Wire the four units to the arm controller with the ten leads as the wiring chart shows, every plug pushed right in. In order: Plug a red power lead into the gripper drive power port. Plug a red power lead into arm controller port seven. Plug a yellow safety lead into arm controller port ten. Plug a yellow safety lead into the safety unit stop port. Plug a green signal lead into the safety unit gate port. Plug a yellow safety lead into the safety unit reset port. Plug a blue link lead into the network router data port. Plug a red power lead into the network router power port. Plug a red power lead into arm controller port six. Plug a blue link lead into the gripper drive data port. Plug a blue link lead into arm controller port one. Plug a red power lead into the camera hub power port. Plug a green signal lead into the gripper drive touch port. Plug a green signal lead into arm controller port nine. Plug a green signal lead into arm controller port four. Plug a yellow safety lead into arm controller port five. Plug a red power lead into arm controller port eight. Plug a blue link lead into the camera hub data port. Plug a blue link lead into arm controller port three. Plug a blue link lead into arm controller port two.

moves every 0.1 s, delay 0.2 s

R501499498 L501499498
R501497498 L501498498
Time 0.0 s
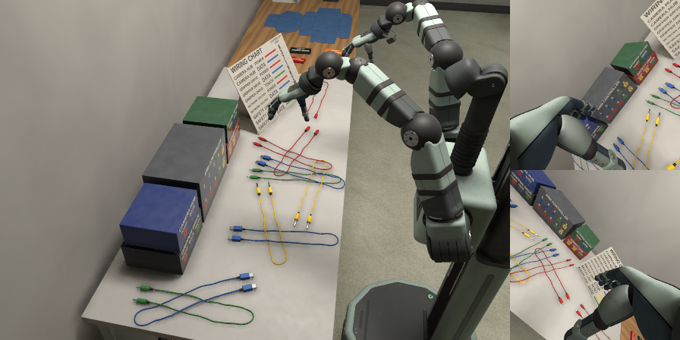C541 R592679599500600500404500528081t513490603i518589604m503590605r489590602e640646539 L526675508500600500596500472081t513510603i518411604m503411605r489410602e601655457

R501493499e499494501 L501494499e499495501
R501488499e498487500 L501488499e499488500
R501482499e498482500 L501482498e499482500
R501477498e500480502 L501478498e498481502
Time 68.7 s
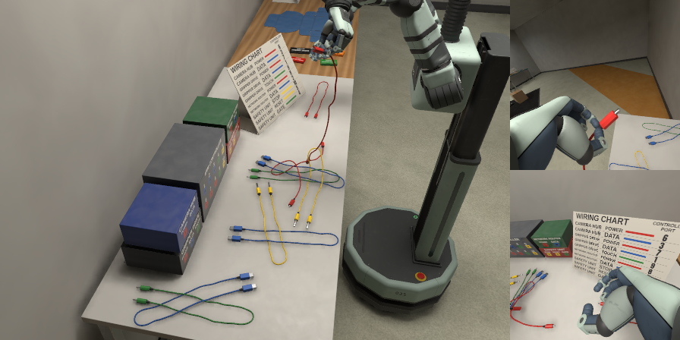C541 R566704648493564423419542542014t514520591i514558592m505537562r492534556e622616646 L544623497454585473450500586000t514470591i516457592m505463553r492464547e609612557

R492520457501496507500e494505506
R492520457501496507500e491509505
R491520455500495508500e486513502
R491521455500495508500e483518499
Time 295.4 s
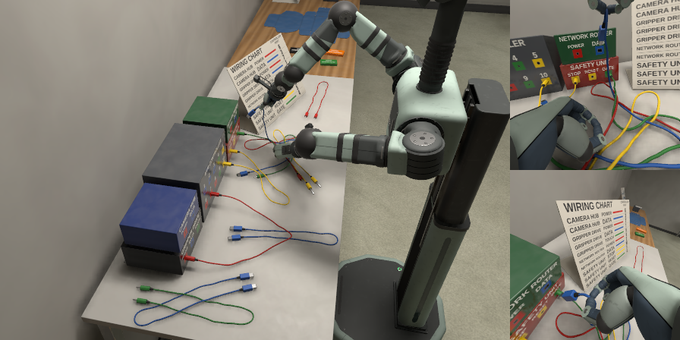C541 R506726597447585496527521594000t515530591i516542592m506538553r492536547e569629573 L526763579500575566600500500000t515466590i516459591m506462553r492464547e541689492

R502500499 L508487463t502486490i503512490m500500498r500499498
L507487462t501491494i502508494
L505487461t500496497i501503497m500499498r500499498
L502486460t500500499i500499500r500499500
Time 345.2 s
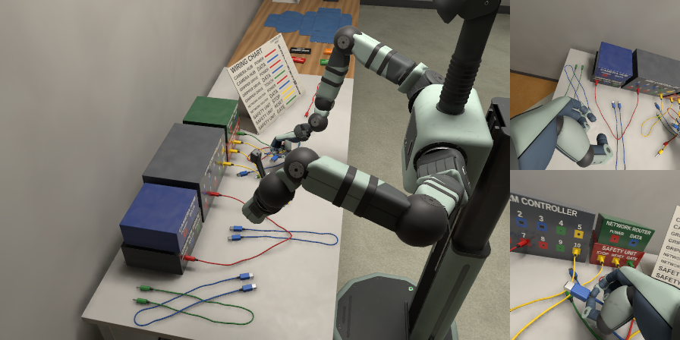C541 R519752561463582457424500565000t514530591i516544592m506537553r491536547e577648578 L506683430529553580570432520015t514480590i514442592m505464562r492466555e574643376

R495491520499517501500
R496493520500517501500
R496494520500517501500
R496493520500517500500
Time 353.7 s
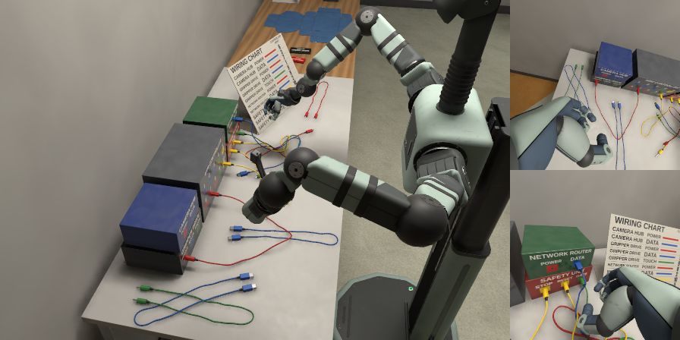C541 R513730588455584470455507589014t514520590i514558592m505536563r491534555e593639589 L506683430529553580570432520015t514480590i514442592m505464562r492466555e574643376

R519500485500483501500
R519501485501482501500
R519503484501482501500
R519503484500483501500
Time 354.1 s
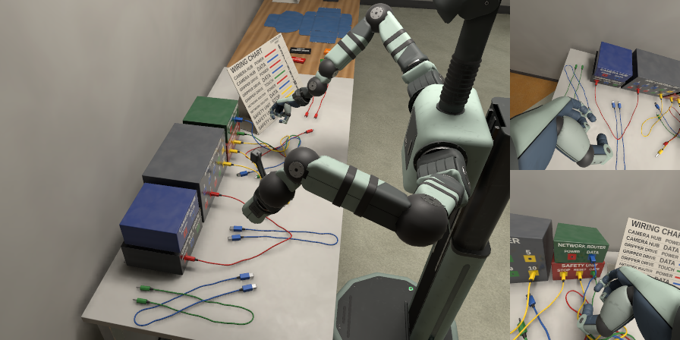C541 R522730581463584459433506574014t514520590i514558592m505536563r491534555e603639596 L506683431529553580570432520015t514480590i514442592m505464562r492466555e574643376

R519503485500482501500
R519505485500482501500
R518505485500483501500
R518506485500483501500
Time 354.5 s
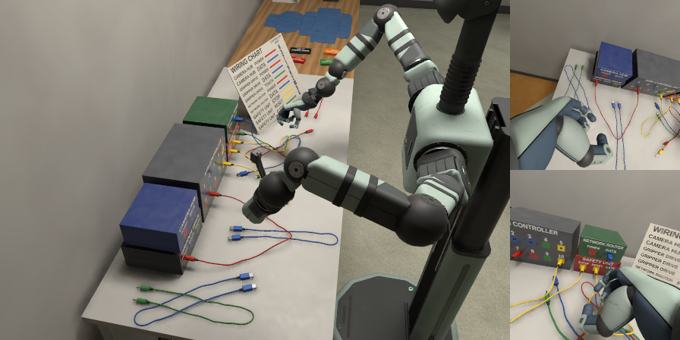C541 R531732572475583450413504550014t514520590i514558592m505536563r491534555e612643601 L506683431529553580570432520015t514480590i514442592m505464562r492466555e574643376

R517507485499482501500
R517509486499482501500
R516510487500483501500
R515511488500483501500
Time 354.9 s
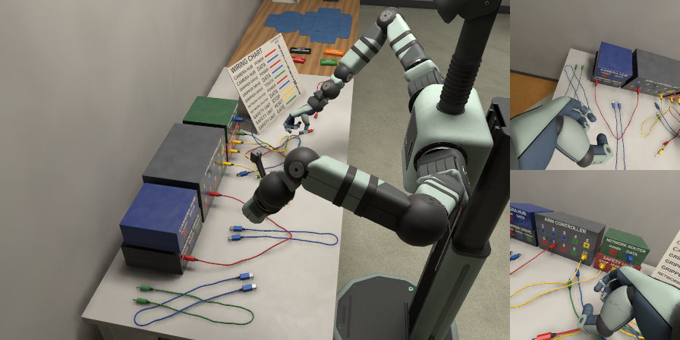C541 R538735566487583445404503528014t514520590i514558592m505536563r491534555e615645603 L506683431529553580570432520015t514480590i514442592m505464562r492466555e574643376

R514511488500482501500
R513513489499482500500
R511514490499483500500
R509516491499483501500
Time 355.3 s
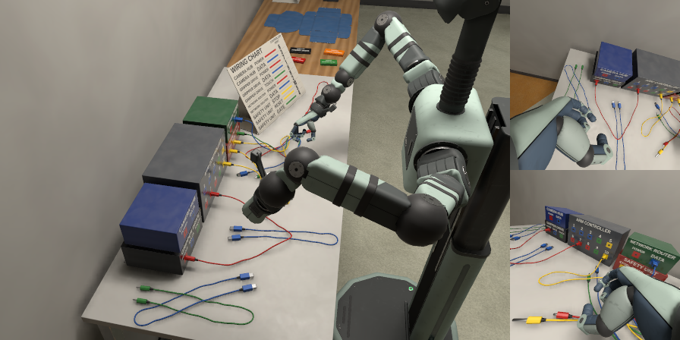C541 R545741560503582443400502498014t514520590i514558592m505536563r491534555e612649604 L506683431529553580570432520015t514480590i514442592m505464562r492466555e574643376

R508517492499483501500
R507518494500486501500
R506518496500489501500
R504514497500493500500
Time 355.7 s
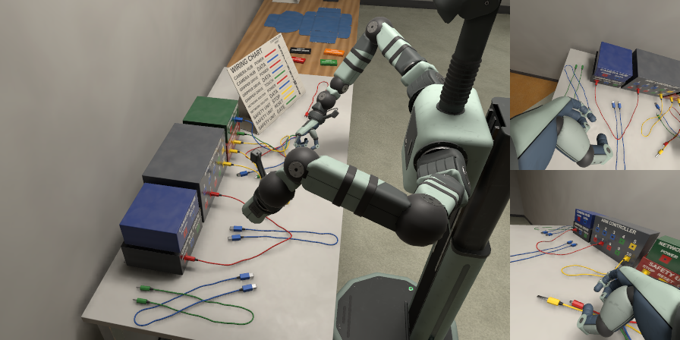C541 R549748557514582444403500475014t514520590i514558592m505536563r491534555e607653603 L506683431529553580570432520015t514480590i514442592m505464562r492466555e574643376

R502509499
R501504500
R501501500
hold
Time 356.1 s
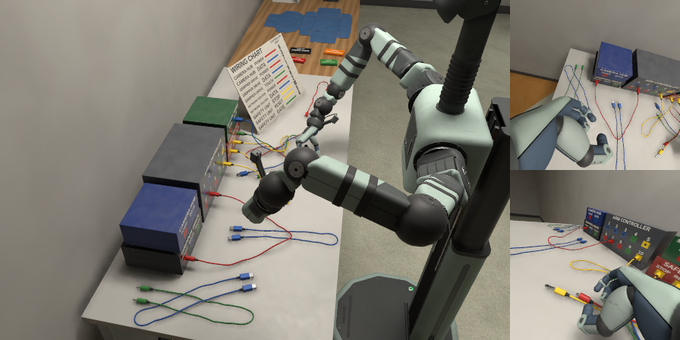C541 R550754556519582446406500467014t514520590i514558592m505536563r491534555e602658602 L506683431529553580570432520015t514480590i514442592m505464562r492466555e574643376

hold
R495504498t500501500
R488509496
R482513493
R479517492499500501500
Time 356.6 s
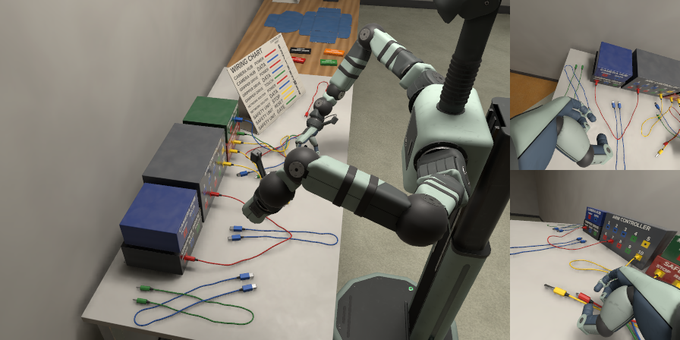C541 R549754556519582446405500467014t514520590i514558592m505536563r491534555e600659602 L506683431529553580571432520015t514480590i514442592m505464562r492466555e574643376

R485520494
R494521497500500500500
R499520499
R501517500
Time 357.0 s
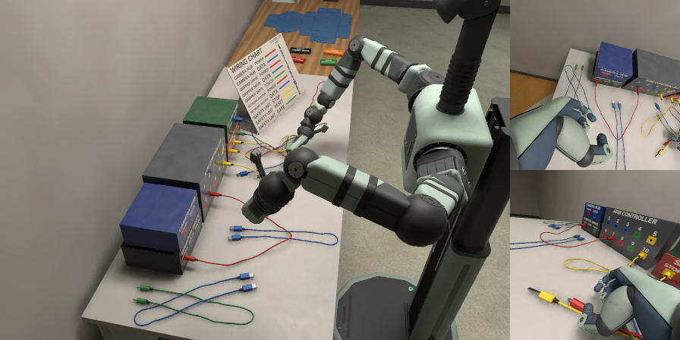C541 R541762553519582445406500467014t514521590i514558592m505536563r491534555e592667598 L506683430529553580570432520015t514480590i514442592m505464562r492466555e574643376

R500512500
R500508500
R498504499
R496501498
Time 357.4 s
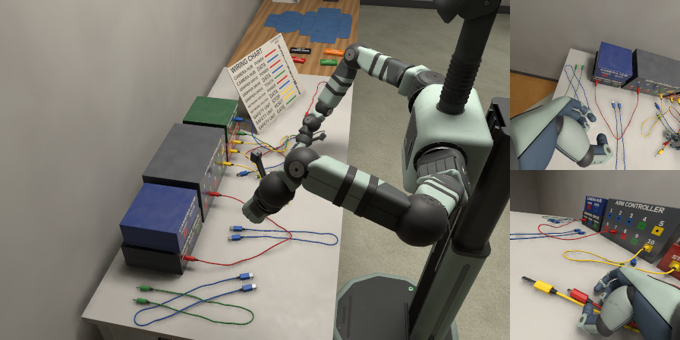C541 R540770553519582446406500467014t514521590i514558592m505536563r491534555e590673597 L506683431529553580571432520015t514480590i514442592m505464562r492466555e574643376

R495501497
R495501497
R496501498
R498501498
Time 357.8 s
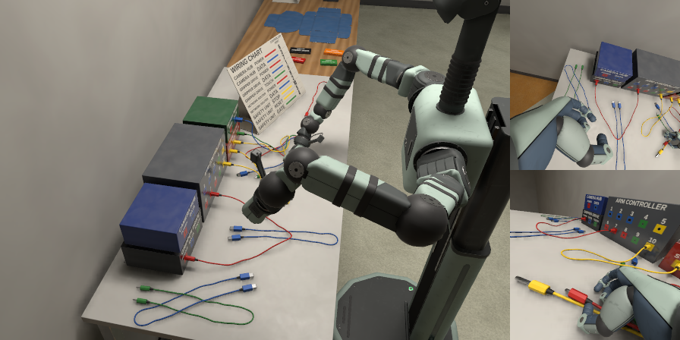C541 R538771552519582446406500467014t514521590i514558592m505536563r491534555e588675596 L506683430529553580570432520015t514480590i514442592m505464562r492466555e574643376

R499501499
Rt499501500
hold
Rt498502500
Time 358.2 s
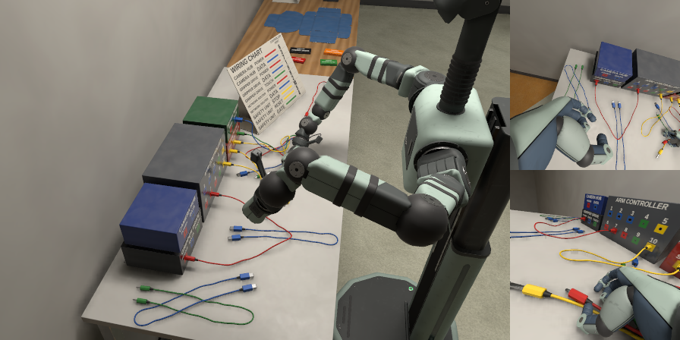C541 R537772552519582446406500467014t515520590i514558592m505536563r491534555e587675595 L506683431529553580571432520015t514480590i514442592m505464562r492466555e574643376

hold
Rt498502501
R500499500t499501501i501498500
Rt499500500i501494499
Ri501494500
Ri500495500
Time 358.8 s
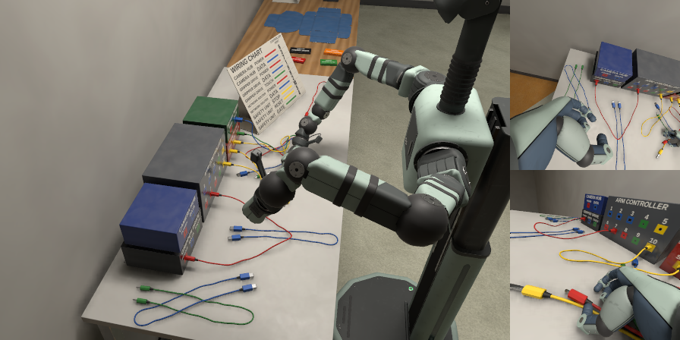C541 R537771551519582446406500467014t514520591i514557592m505536563r491534555e587675595 L506683431529553580570432520015t514480590i514442592m505464562r492466555e574643376

Ri500495500
R501500500i501495500
Ri501495500
R501500500i501495500
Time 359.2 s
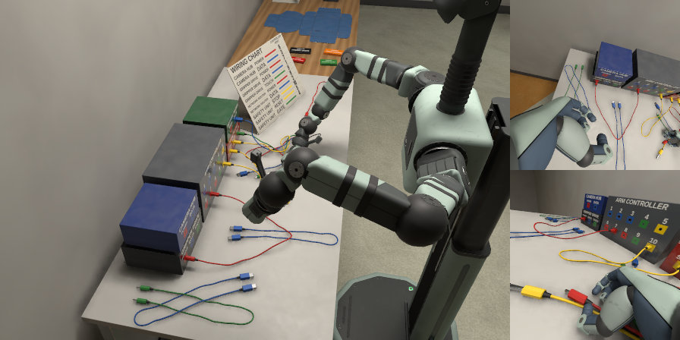C541 R537771551519582446406500467011t514520590i515550592m505536562r491534555e587675595 L506683430529553580570432520015t514480590i514442592m505464562r492466555e574643376

Ri500495499
Ri500495499
Ri501495499
Ri501496499
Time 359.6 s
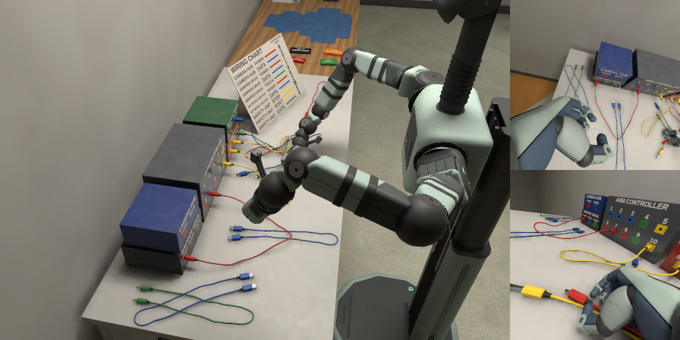C541 R537771551519582446406500467007t514520590i516544592m505536562r491534555e587675595 L506683430529553580570432520015t514480590i514442592m505464562r492466555e574643376

Rt500501500i500499500
Rt500505499i500497498m500501499r500500499
Rt500503500i500498499m500501500r500499500
Rt500505501
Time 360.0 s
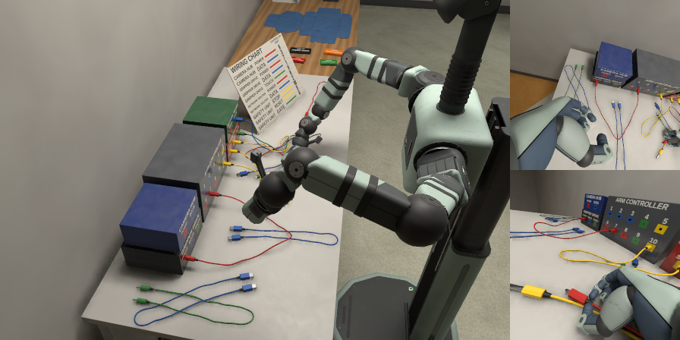C541 R537771551519582446406500467004t515521590i516540591m505536562r491534555e587675595 L506683430529553580570432520015t514480590i514442592m505464562r492466555e574643376

Rt499501500
Rt500505498i501495497m500500498r500500499
Rt500509496i502491494m500500497r500500497
Rt501510496i502491493
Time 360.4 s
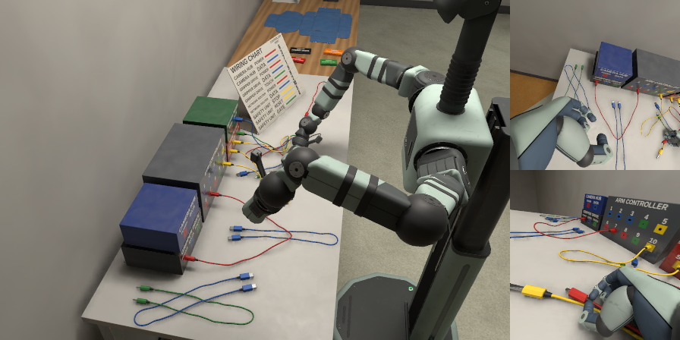C541 R537771552519582446406500467002t515524591i517540591m505537562r491533555e587675595 L506683431529553580571432520015t514480590i514442592m505464562r492466555e574643376

Rt500510496m500500497r500500498
R501498499t500510495r500500498
R501496499m500500497r500500498
R501493500t501510495r500500498
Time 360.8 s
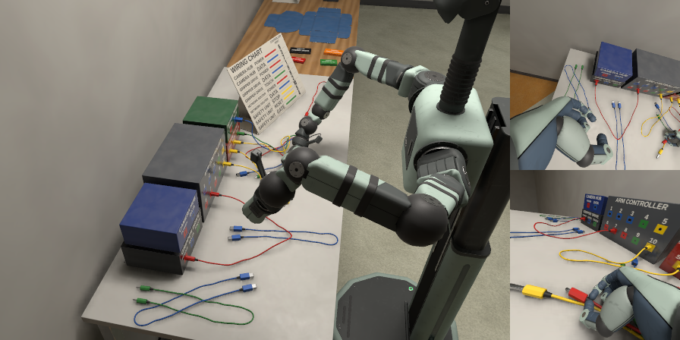C541 R537771551519582446406500467000t515525591i516540591m505537558r491533552e587675595 L506683431529553580570432520015t514480590i514442592m505464562r492466555e574643376

R501489500
R501484500m500500498r500501498
R501481500e506487504
R501484500
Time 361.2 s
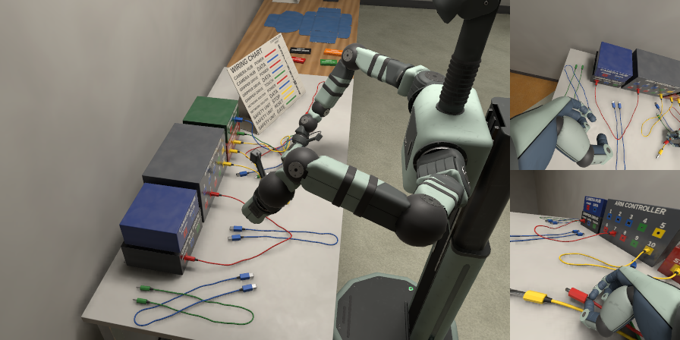C541 R537768551519582446406500467000t515526591i516540591m505537556r491534550e588673595 L506683431529553580570432520015t514480590i514442592m505464562r492466555e574643376

R501489500m500500498r500501498
R501494500
hold
hold
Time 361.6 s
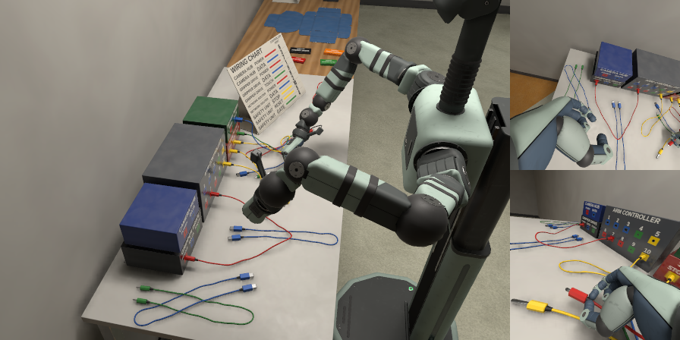C541 R537762551519582446406500467000t515526591i516540591m505537554r491535548e590667597 L506683430529553580570432520015t514480590i514442592m505464562r492466555e574643376

R498498498500503500500
R495495494499506500500
R490492489499511500500
R485490485499515500500
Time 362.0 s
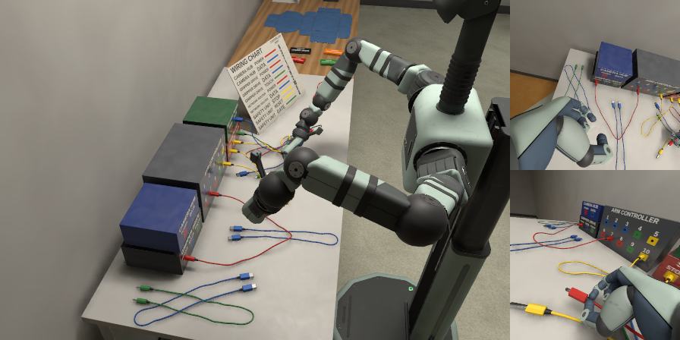C541 R536761550517582445405500470000t515526591i516540591m505537553r491535547e590667597 L506683431529553580570432520015t514480590i514442592m505464562r492466555e574643376

R483489483499517500500
R483489482498518500500
R484489486498518501500
R485490492499518501500
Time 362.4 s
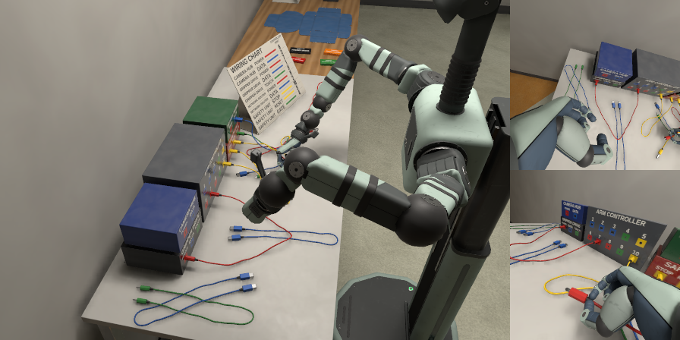C541 R528757544504581441400500493000t515526591i516540591m505537553r491535547e589665596 L506683431529553580570432520015t514480590i514442592m505464562r492466555e574643376

R486490500499518500500
R487491506499518500500
R487491508500518501500
R487491509500518501500
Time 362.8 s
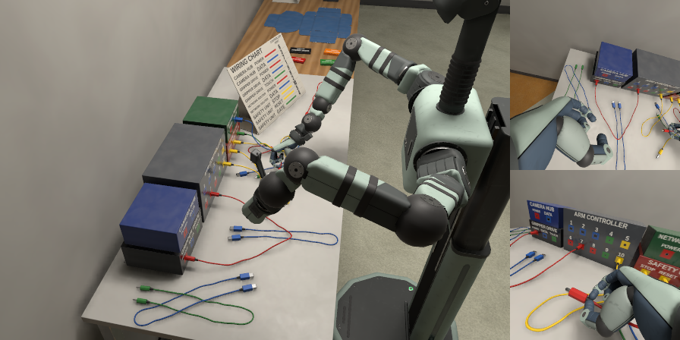C541 R520752542486579441403500524000t515526591i516540591m505537553r491535547e587663594 L506683430529553580570432520015t514480590i514442592m505464562r492466555e574643376

R488492509500518500500
R488491508499519500500
R488491508499518501500
R488491509500518501500
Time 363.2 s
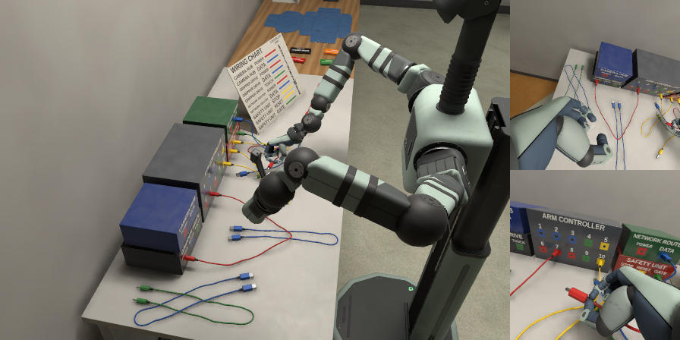C541 R513749546469579447414500550000t515526591i516540591m505537553r491535547e586661592 L506683430529553580570432520015t514480590i514442592m505464562r492466555e574643376

R489492511500518500500
R492493513500519500500
R496494515500518500500
R498495517500518499500
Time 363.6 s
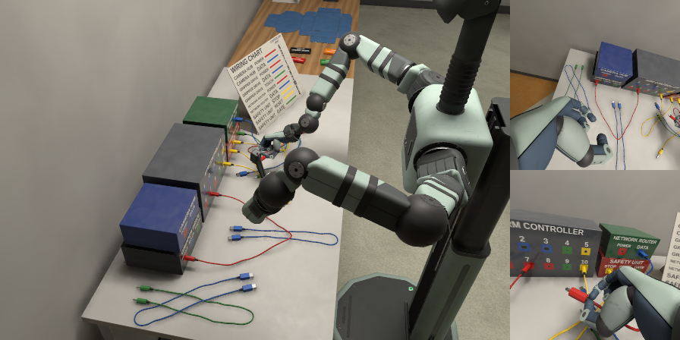C541 R508746550457579456428500570000t515526591i516540591m505537553r491535547e583660589 L506683430529553580570432520015t514480590i514442592m505464562r492466555e574643376

R499495519500519499500
R499495519500518500500
R498496519500518500500
R498496519501519499500
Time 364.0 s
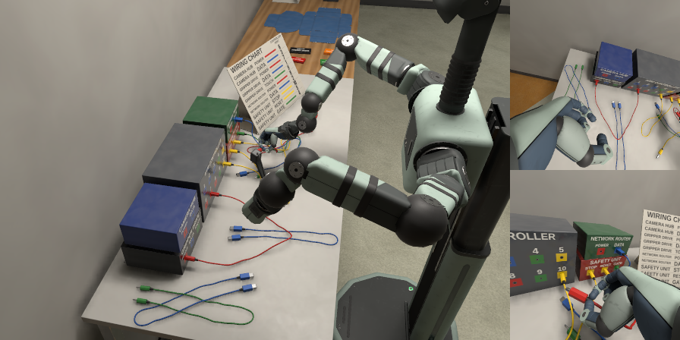C541 R506743558447579470451500587000t515526591i516540591m505537553r491535547e580660586 L506683430529553580570432520015t514480590i514442592m505464562r492466555e574643376

R499495518501519499500
R499496518500518499500
R497497520500518500500
R497498521500519500500
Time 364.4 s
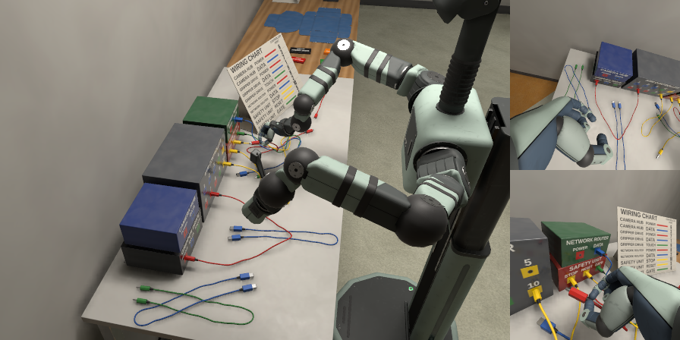C541 R505742567441580486477500597000t515526591i516540591m505537553r491535547e575661581 L506683430529553580570432520015t514480590i514442592m505464562r492466555e574643376

R496500521500519500500
R494501521500517500500e486501477
R492501519500515499500e486499474
R489500515500512500500e488502476
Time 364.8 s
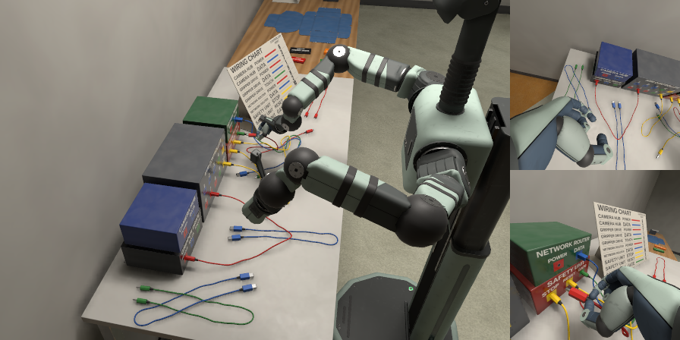C541 R502742577440580503506500600000t515526591i516540591m505537553r491535547e570664575 L506683430529553580570432520015t514480590i514442592m505464562r492466555e574643376

R486502511500507500500e490505479
R485503508500503500500
R489503505
R493501503
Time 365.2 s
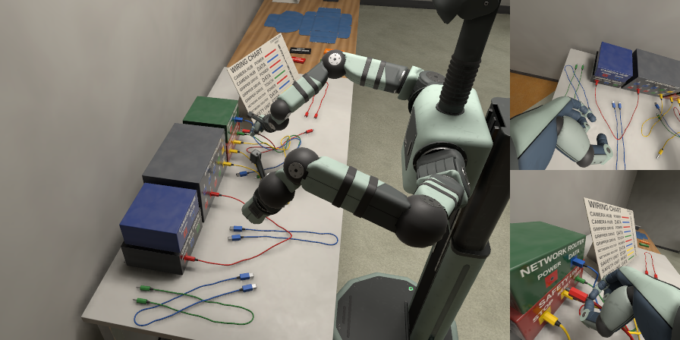C541 R496742583441580512521500598000t515526591i516540591m505537553r491535547e566664565 L506683430529553580570432520015t514480590i514442592m505464562r492466555e574643376

hold
R500499501
hold
R502500500
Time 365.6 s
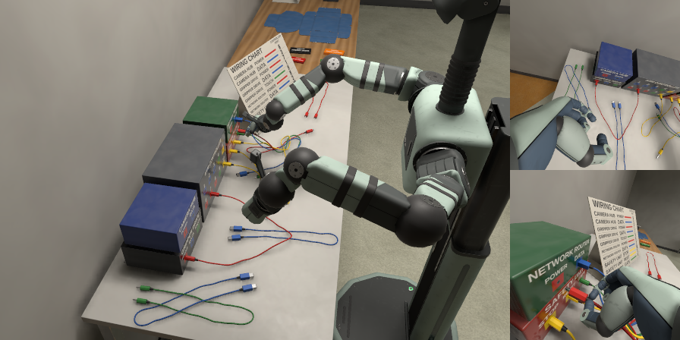C541 R493743584441580513521500598000t515526591i516540591m505537553r491535547e564666562 L506683430529553580570432520015t514480590i514442592m505464562r492466555e574644376

R502500501
R499500503500501499500
R495500505500501497500
R493499505499501497500
R493499505499501497500
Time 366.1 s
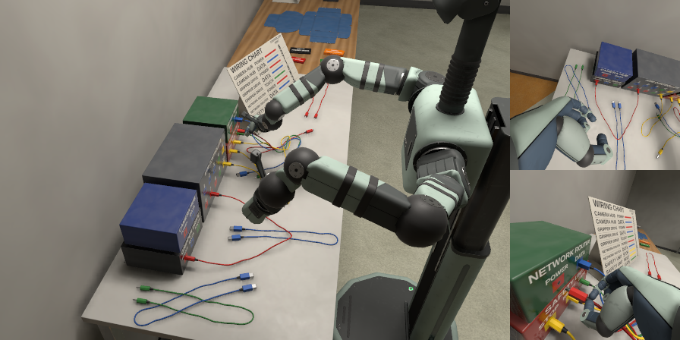C541 R492743584443581513522500598000t515526591i516540591m505537553r491535547e564667561 L506683430529553580570432520015t514480590i514442592m505464562r492466555e574644376

R494499504
R496499502
R497499502
R498499501
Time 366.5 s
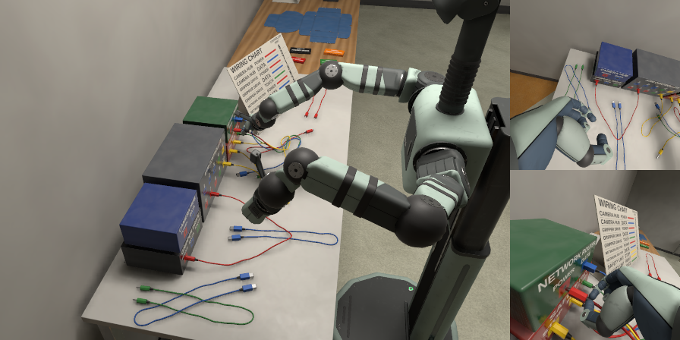C541 R488743586446583513523500597000t515526591i516540591m505537553r491535547e563670558 L506683430529553580570432520015t514480590i514442592m505464562r492466555e574644376

R499499501
hold
hold
R498499501t501513493i503488490m500501500r500501500
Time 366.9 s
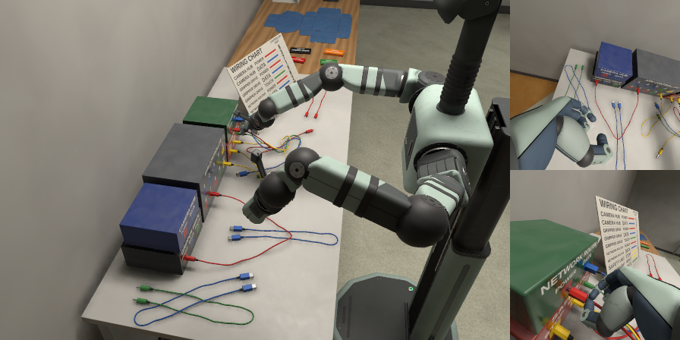C541 R488743586446583513523500597000t515526591i516540591m505537553r491535547e562671557 L506683430529553580571432520015t514480590i514442592m505464562r492466555e574644376

R496499502t502519489i504483485
R494499502t503522486i505481482
R493499502
R492498502
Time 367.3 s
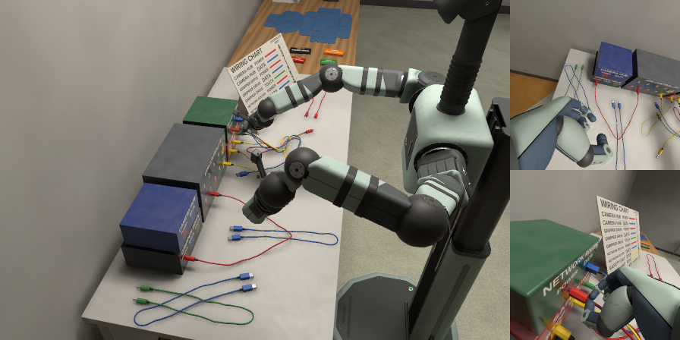C541 R487743586446583513523500597001t514526591i516540591m505538553r491536547e562671556 L506683430529553580571432520015t514480590i514442592m505464562r492466555e574644376

R491498502i505480481
hold
hold
Rt504522485
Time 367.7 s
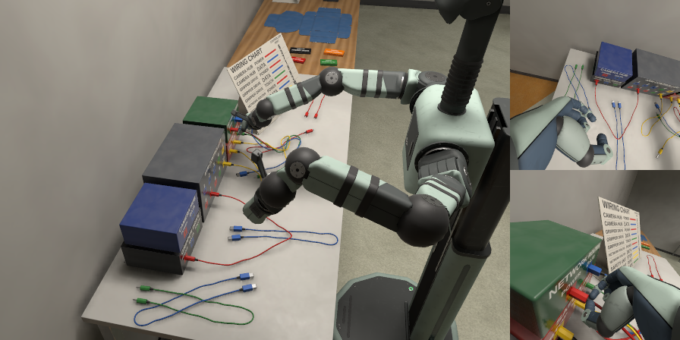C541 R486743586446583513523499597000t514527591i516541592m505538553r491536547e562673554 L506682430529553580571432520015t514480590i514442592m505464562r492466555e574643376

hold
L500501502t500499500i500501499
R498500501 L502504506499501501500t500498500i500503499
R502500501t504522486i505481481 L504508513498503503500t500495499i501506498m500500498r500500498
R502500501t503516490i503488488m500500501r500499502 L508515522497504506500t500499500i500501500m500499500r499500500
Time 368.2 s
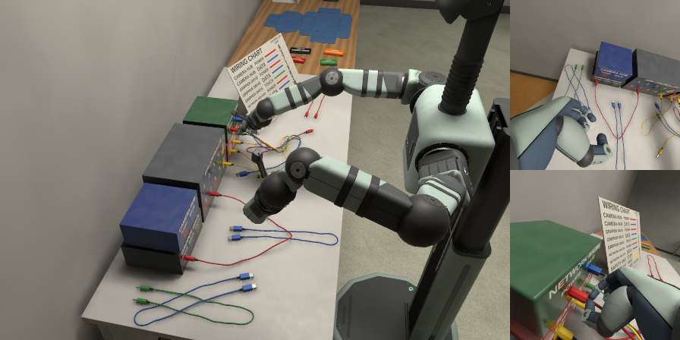C541 R486743586446583513522499597000t514527591i516541592m505538553r491536547e562674553 L507683431529553580571432520014t514479590i514442592m505464562r492466555e574643376

R502499501t501505497i500504497m500500504r500499504 L513521529497506508500i500498501m500500501r500500501
R504496500t500495499i498516499m500499505r500498507 L516523533496507509500m500500501r500500501
R508492499t501493500i498517500m500499507r500498506 L517524535496507510500
R513486499t500492501r500499504 L517524536496507510500
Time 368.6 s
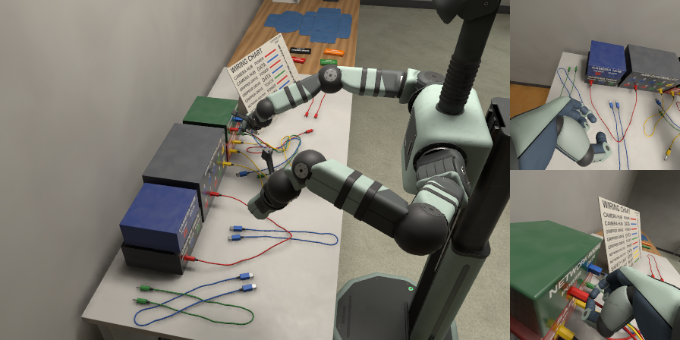C541 R486742586445583513522500597001t514528590i516546590m505538556r491535551e562671556 L511693443529561574580442516012t514478590i515443592m505463562r492466556e574647374

R517481498t500496501i499505501m500500504 L517525536495508510500
R519480495t500499500i500501501 L516525535495508509500
R520481493 L516526535496507509500
R521486488i500499500e505477500 L516526535496507510500
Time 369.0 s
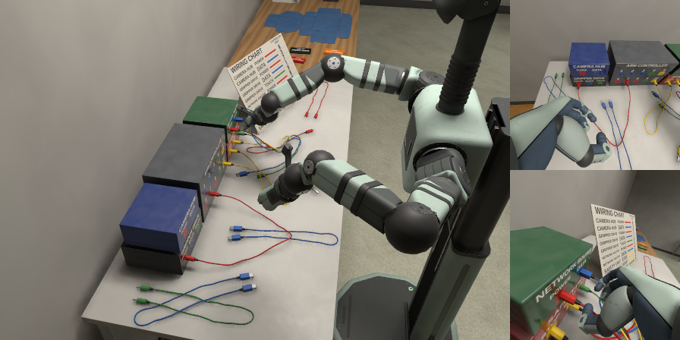C541 R491736585445583513523500597015t514520591i514559591m505537562r491534555e564665560 L517703456528569567588454511012t514478590i515443592m505463562r492466556e572648376

R523492482e504475492 L516525535496508510500
R525496479500499500500e502478488 L516525535496508510500
R525499478500498499500t500501500i500499500e502481487 L516526535495507510500
R521502482500494497500t500503499i500497499e502485489 L516525535495507510500
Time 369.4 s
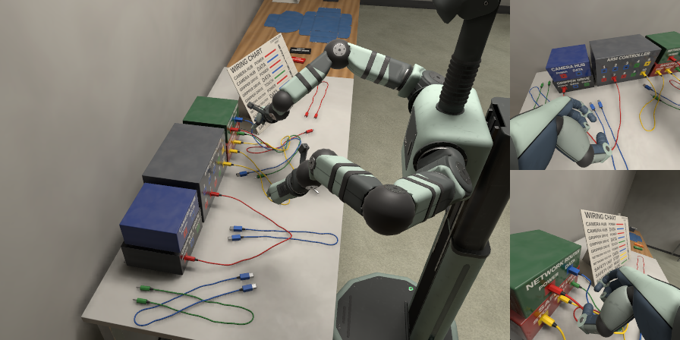C541 R501731579445583513522500597014t514521590i514558592m505537562r491534555e566654561 L523715472525577559595467503012t514478590i515443592m505463562r492466555e563645384

R516505486500490496500t500501500i500499500e503487493 L516525536496507510500
R513506490500487495500e504490500 L516525536496508509500
R511507491500485495500 L516525536496508509500
R510507492500484495500 L516526536496507510500e479513555
